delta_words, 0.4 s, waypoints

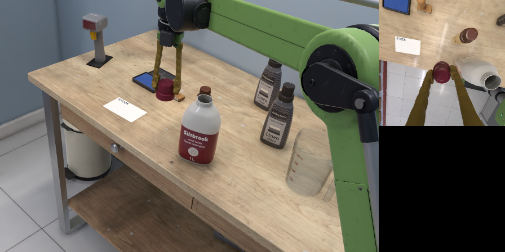R 0 571 946, 0 100 -1, 97 0 -25, 42. Camera 762, 7 59 80, 99 -11 0

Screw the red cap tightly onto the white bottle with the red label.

R right 38 up 74 near 54 ccw 14 close 10
